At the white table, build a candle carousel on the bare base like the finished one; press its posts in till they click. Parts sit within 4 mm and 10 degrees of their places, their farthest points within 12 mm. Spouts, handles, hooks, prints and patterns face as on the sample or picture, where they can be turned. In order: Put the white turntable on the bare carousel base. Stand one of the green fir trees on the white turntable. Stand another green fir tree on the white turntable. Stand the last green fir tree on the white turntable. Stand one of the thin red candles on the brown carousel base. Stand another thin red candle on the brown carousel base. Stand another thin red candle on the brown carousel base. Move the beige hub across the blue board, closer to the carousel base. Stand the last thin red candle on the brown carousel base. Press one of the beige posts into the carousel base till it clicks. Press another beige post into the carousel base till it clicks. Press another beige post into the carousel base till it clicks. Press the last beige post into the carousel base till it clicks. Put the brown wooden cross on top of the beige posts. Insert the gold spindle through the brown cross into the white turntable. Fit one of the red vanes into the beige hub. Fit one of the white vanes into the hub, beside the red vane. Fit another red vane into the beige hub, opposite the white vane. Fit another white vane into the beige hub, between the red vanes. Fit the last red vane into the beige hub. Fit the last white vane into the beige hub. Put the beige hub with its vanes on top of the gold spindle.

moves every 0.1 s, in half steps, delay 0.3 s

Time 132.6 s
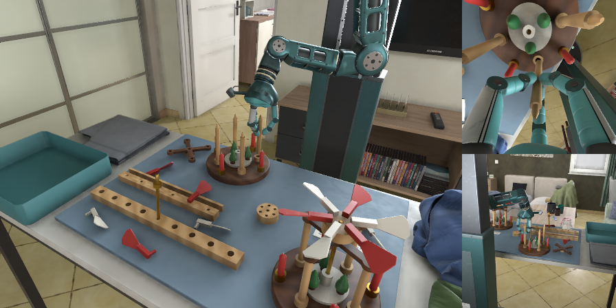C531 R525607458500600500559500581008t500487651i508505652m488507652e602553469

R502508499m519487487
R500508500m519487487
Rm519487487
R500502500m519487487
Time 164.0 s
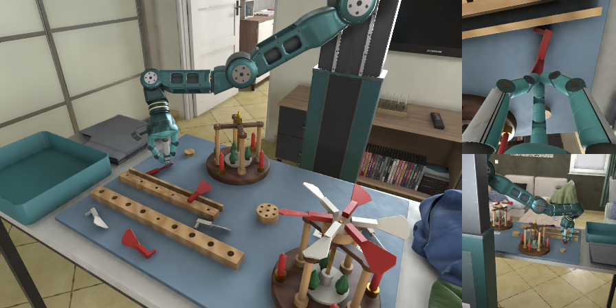C531 R452630450500600500464500593001t500493654i509505653m492505653e511563468

R514512492
R509506495t500506497
Rt500511494i488493492m512493492
Rt500522486i474485480m527485479
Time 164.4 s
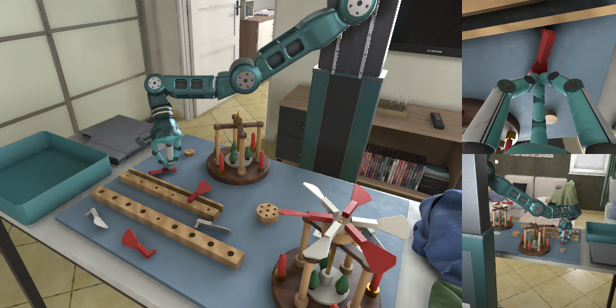C531 R454633449500600500464500593000t500494653i508504653m493504653e514567468

Rt500532475i463479464m537479463
Rt500533474i463479462m538478461
R500494500t500530477i466480466m535480465
R498476501500502500500t500517487i479488482m522487481
R496466499494508502500t500499497i498499497m502499496
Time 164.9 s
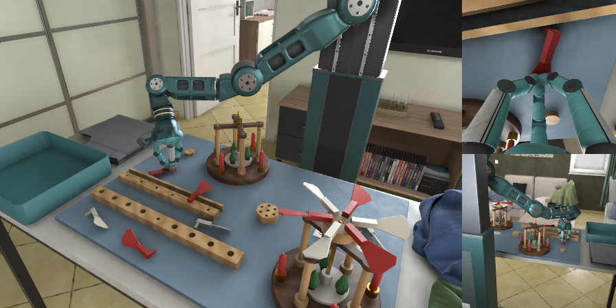C531 R455633448500600500464500593000t500495653i506503652m494503652e514568467

R493474498485518500500t500491500i507504501m493504500
R489486497475528499500m493504501
R480492495466540499500
R477496492462548496500
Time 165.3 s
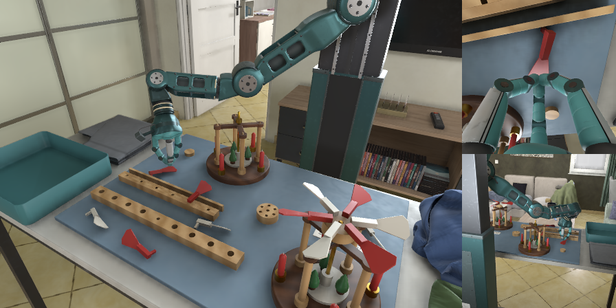C531 R454628448499600495470505595001t500491651i507504651m492504651e515569469

R477498492461550492500
R479500493462550490500
R479500493465548487500
R483502492469542486500
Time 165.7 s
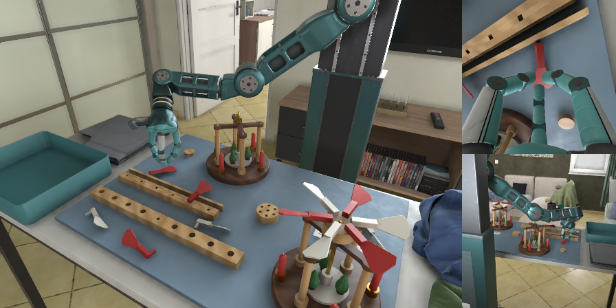C531 R450627446497595470502530595012t500486652i512507652m487507652e517572475

R488502495476532488500
R493502496484520494500
R498500499493510498500
R500502500
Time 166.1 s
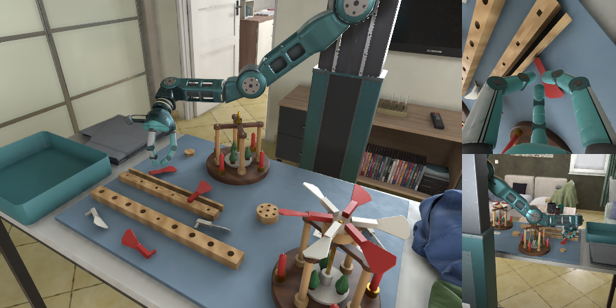C531 R446627444494587451533548581013t500485652i512507653m487507652e520574478

hold
hold
Rt500508499i510506500m507496499
hold
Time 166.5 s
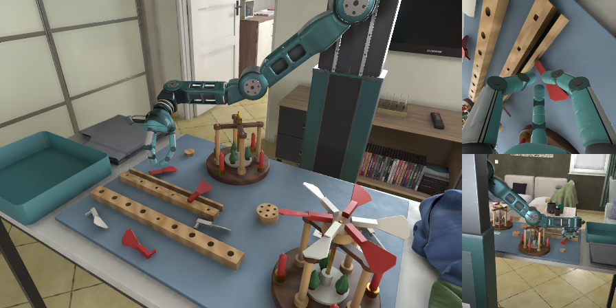C531 R446627443493585448537550578013t500485652i512507653m487507652e521575478

Ri511506500
Ri507504500
hold
hold
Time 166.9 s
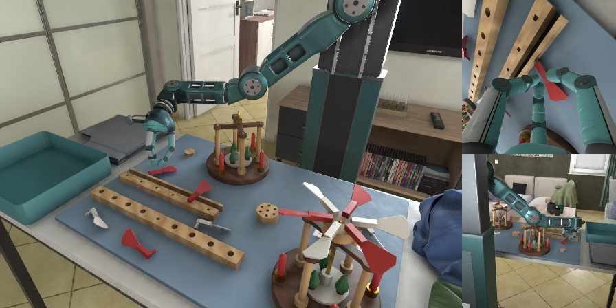C531 R446627443493585448537550578011t500492652i521512652m492504652e521575478

hold
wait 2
R501500496506498498500
R500500492512496497500
R499500488517494495500
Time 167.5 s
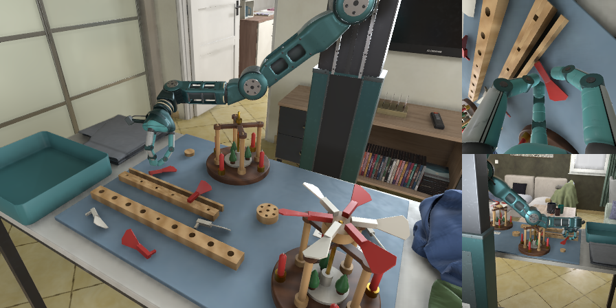C531 R446627443493585448537550578014t500492652i525515652m492504652e521575478

R499502488523494494500
R498506486523494494500
R500512485518494497500
R501522487510496499500
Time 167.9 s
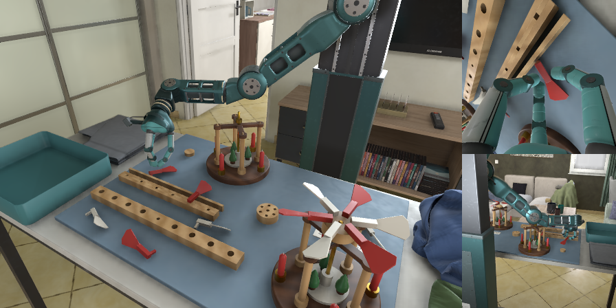C531 R446627442497590457536542584014t500492652i525515652m492504652e519573475

R501524489504500499500
R500516494
hold
hold
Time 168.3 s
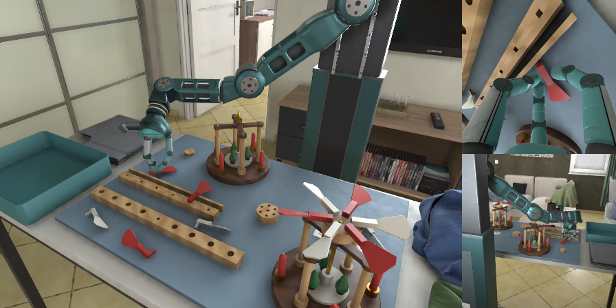C531 R446631439500594467534531589014t500492652i525515652m492504652e517571472

hold
Ri491495502
Ri487493498
Ri486492497
Ri484491493
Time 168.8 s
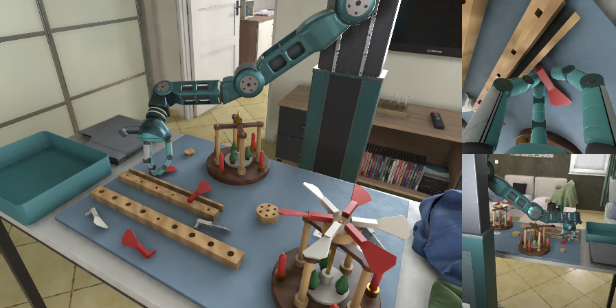C531 R446632439500594467535531589014t500492652i525515653m492504652e516571472

Rt500503499i483490492m503498498
Rt500504498i483490491m505497497
Rt500506497m507496496
Rt500508496m509495495
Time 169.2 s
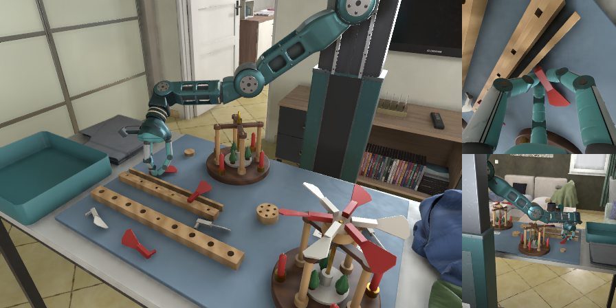C531 R446632439500594467535531589008t500492652i517510653m492505652e516571472

Rt500509496m511494494
Rt500510495m512493493
hold
hold
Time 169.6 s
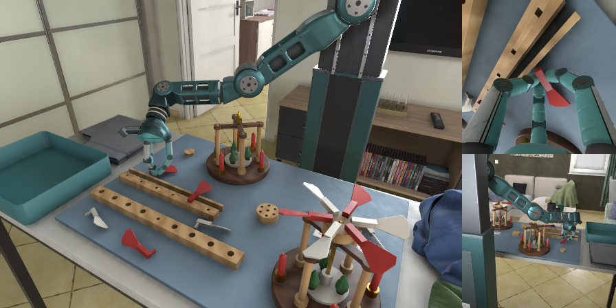C531 R446632439500594467535531589007t500492652i517510653m493504652e516571472

R503482495504496499500t500499501i499499500m503498501
R508464485508488498500t500511494i484491491m514492491
R522454465517476493500t500522485i469482478m528484476
R535454445526464491500t500531476i459476464m536479461
R551462420536456494500i460477466m535480463
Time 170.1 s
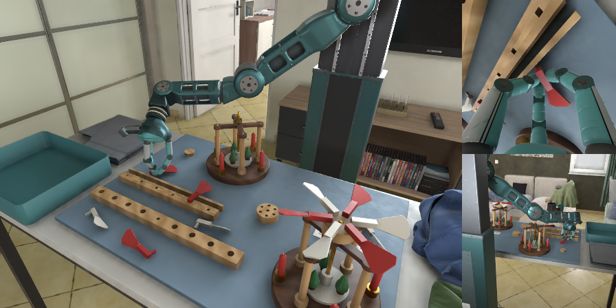C531 R446630438502595468533529590008t500492653i518510653m493504653e516571471

R565474405542456501500
R578490398540462510500t500529478
R585498400532468520500
R587500410522478529500
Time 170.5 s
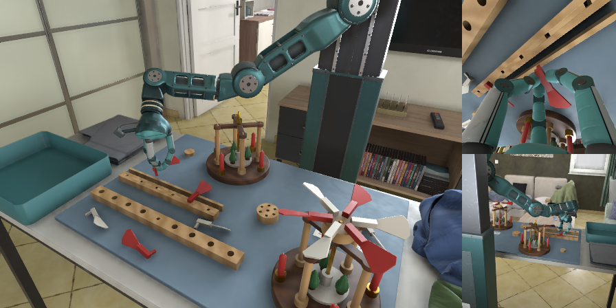C531 R455621426511599491508508599004t500494651i517510652m495503651e516569457

R590494426511484532500
R599488444499488525500
R607484460491488511500
R615492479491486488500
